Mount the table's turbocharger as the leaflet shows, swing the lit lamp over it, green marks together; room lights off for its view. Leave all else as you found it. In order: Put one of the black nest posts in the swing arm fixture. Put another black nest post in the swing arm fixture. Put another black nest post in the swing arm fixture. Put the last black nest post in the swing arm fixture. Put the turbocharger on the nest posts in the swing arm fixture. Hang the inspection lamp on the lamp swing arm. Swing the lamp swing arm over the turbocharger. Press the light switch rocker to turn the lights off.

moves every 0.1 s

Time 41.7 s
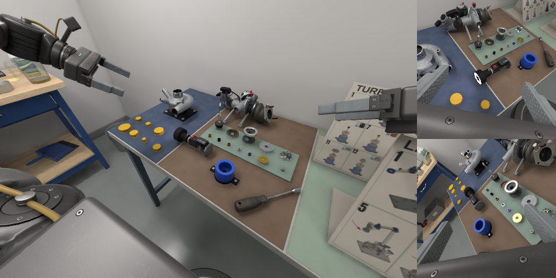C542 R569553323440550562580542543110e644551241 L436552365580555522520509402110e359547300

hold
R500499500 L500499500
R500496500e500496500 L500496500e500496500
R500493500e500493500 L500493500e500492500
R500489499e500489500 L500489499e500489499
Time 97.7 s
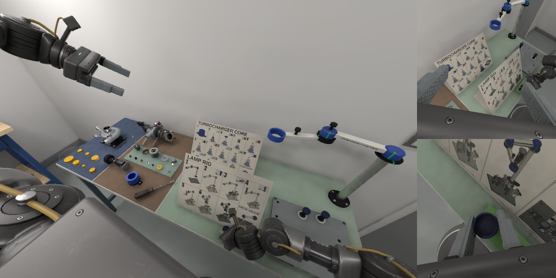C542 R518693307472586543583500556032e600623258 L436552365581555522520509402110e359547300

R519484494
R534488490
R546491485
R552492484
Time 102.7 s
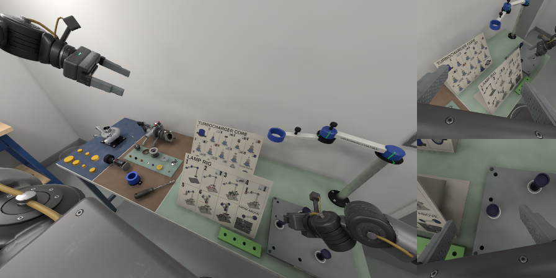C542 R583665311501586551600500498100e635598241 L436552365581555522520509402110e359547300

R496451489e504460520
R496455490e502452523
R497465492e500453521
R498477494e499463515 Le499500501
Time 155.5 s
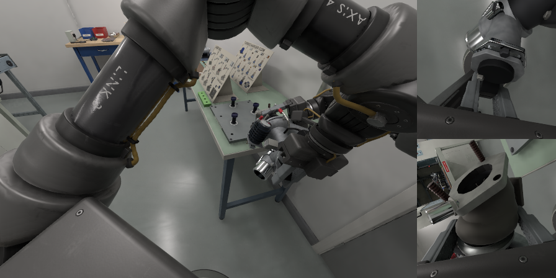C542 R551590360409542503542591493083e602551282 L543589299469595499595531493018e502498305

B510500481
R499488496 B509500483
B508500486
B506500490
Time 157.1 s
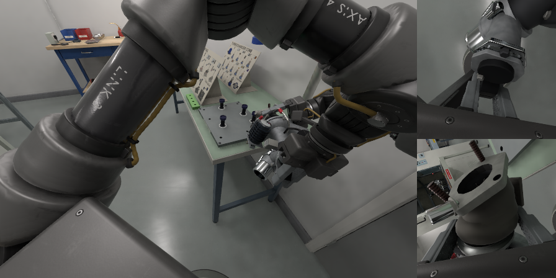C542 R551589360409542502542591493083e602551282 L543589299469595499595531494018e502499305

Le499497497 B508500506
Le500498497 B509500507
Le500498497 B510500508
Le500497497 B511500508
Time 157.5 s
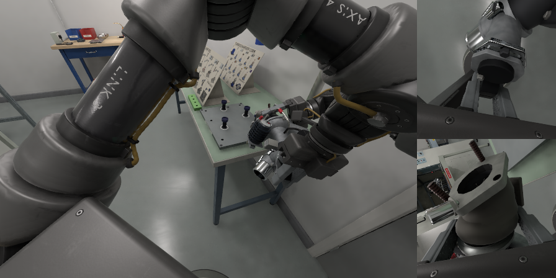C542 R551589360409542502542591493083e602551282 L543589299469595499595531494018e502499305

Le499497497 B511500508
Le499497497 B512500509
Le499497497 B512500510
Le500497497 B513500510
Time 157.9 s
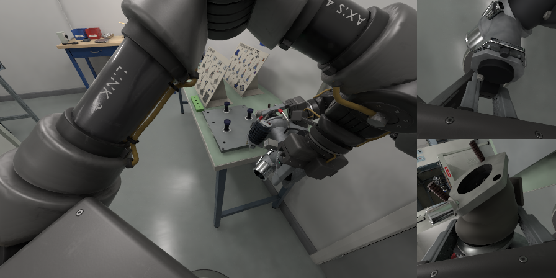C542 R551590360409542503542591493082e602551282 L543589299469595499595531494018e502499305

Le500498497 B514500510
Le499498497 B514500511
Le499497497 B514500512
Le499497497 B515500512
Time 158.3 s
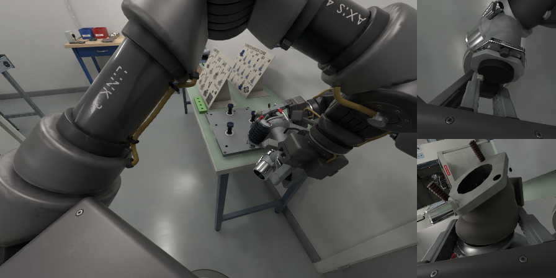C542 R551590360409542502542591493082e602551282 L543589299469595499595531494018e502499305

Le500497497 B516500512
Le500497497 B516500512
Le500497497 B516500512
Le499498497 B516500513
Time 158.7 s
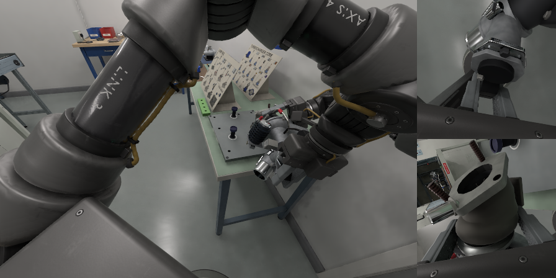C542 R551590360409542502542591493082e602551282 L543589299469595499595531494018e502499305

Le499498496 B517500513
Le499497497 B517500513
Le500497497 B517500513
Le500497497 B517500514
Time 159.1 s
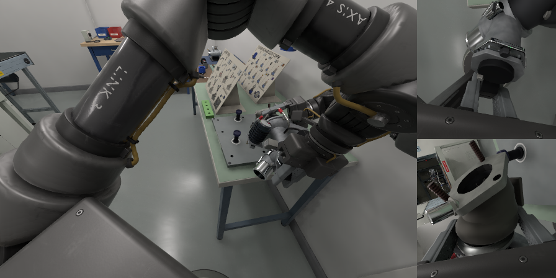C542 R551590360409542502542590493082e602551282 L543589299469595499595531494018e502499305

Le500498497 B517500514
Le499497497 B517500514
Le499497497 B517500513
Le499497497 B517500513
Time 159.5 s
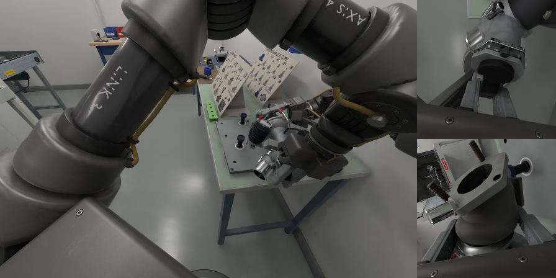C542 R551590360409542502542590493082e602551282 L543589299469595499595531494018e502499305

Le500498497 B517500513
Le500498497 B517500513
Le500497497 B517500513
Le499497497 B517500513
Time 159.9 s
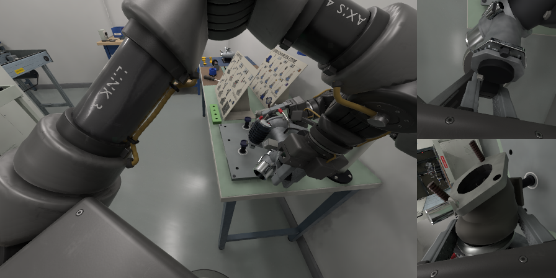C542 R551590360409542502542591493082e602551282 L543589299469595499595531494018e502499305

Le499497497 B516500513
Le499498497 B516500512
Le500498497 B515500512
Le500497497 B515500512
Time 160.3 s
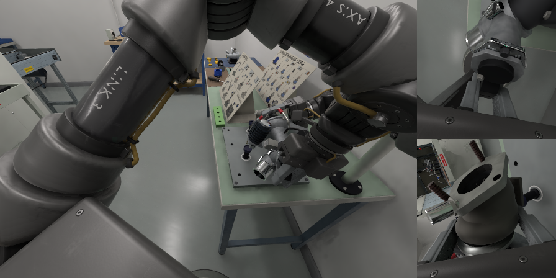C542 R551589360409542502542590493082e602551282 L543589299469595499595531494018e502499305

Le500497497 B515500511
Le499497497 B515500511
Le499498497 B513500511
Le499497497 B512500510
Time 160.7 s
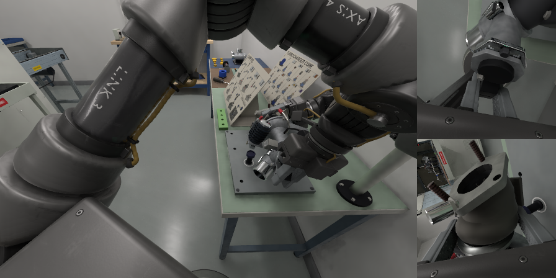C542 R551590360409542502542591493082e602551282 L543589299469595499595531494018e502499305

R499487495502499501500 Le500497497 B513500509
Le500497497 B512500509
Le500498497 B511500509
Le499498497 B510500508
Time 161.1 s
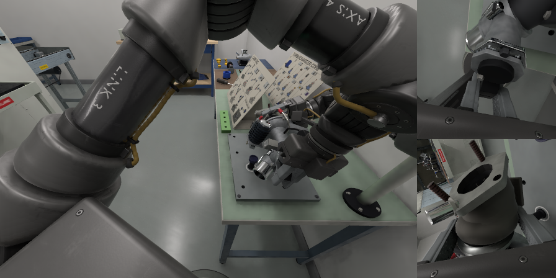C542 R551590360409542502542590493082e601551282 L543589299469595499595530494018e502499305

Le499497496 B510500507
R500488496 Le500497496 B509500506
Le500497497 B509500506
Le500498497 B508500506
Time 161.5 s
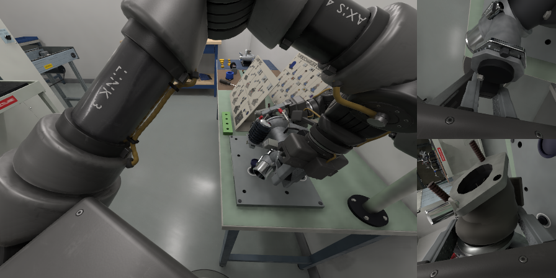C542 R551589361409542502542590493082e601551282 L543589299469595499595530494018e502499305

Le500498497 B507500505
Le500498497 B506500504
Le500497497 B505500504
L498493495e500497497 B504500503
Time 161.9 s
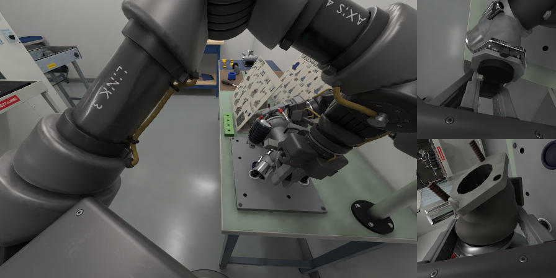C542 R551589360409542502542590493082e601551283 L543589299469595499595530494018e502499305

Le500497496 B503500502
Le499497496 B502500502
B502500501
hold
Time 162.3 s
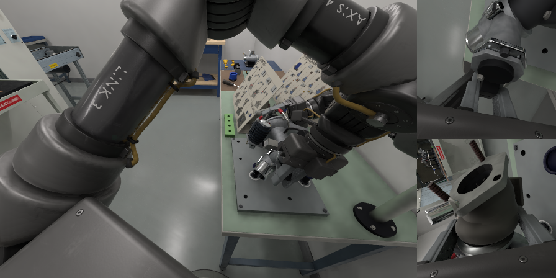C542 R551589360409542502542590493082e601551282 L543589299469595499595530494018e502498305

hold
hold
R505493493501500498500 L505495493501499497500
R511495491501499496500 L510498491501499495500
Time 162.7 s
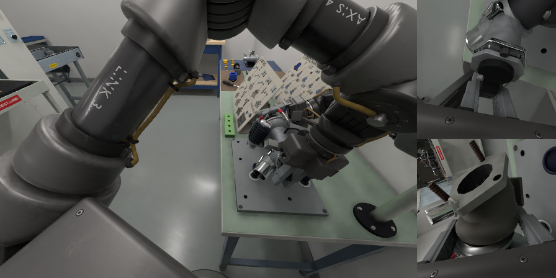C542 R552590360410544502544590493083e602550282 L544589299471596499596529494018e502499306

R514496491501499496500 L512500491501499496500
R514494491502499497500 L513501491502498496500
R512495492502499497500 L512501491501498496500
R510495492502499497500 L509501492501499497500
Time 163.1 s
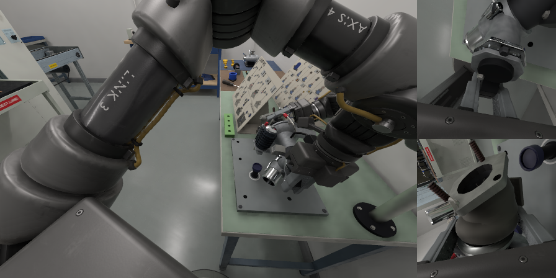C542 R557593358413549501549587493082e603548281 L549592297477597499597523494018e504501307

R506496494 L504502494501499498500
R504497496502500499500 L502503495501499498500
R503497497 L501503496
R502496497 L500501497
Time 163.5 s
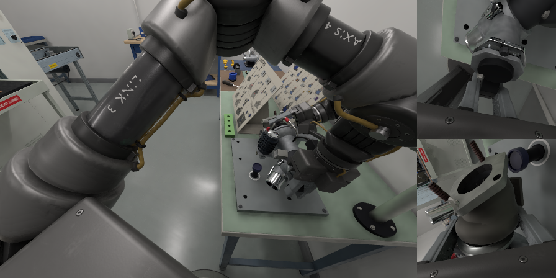C542 R560596357415553500553585493082e604549281 L552596296481598499598519495018e506504308

R502494496 L499498496501499500500
hold
hold
hold
L498493496
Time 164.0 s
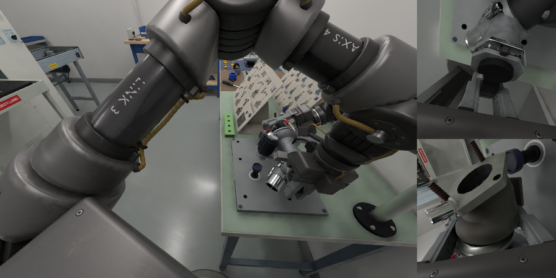C542 R560598357415553501553585493082e604549281 L553597296481598499598519495018e506505308

hold
hold
R500491497502500499500 L497499497502499499500
R499495497503500498500 L496504497503499497500
R498496497503499497500 L495506497502499496500
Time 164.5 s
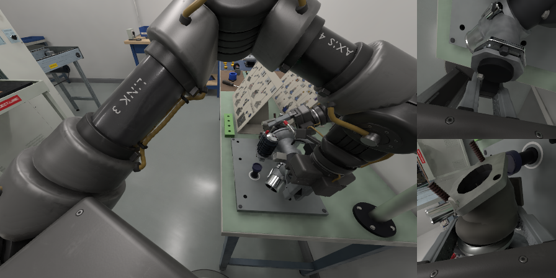C542 R560599357416555501555584494082e604549281 L553600296483599501598517495018e506506310

R498495497503499496500 L495505497502499495500
R497494497503499495500 L495503497502499494500
R497494496502500495500 L496502496502499494500
R498493496503500495500 L496502496502499494500
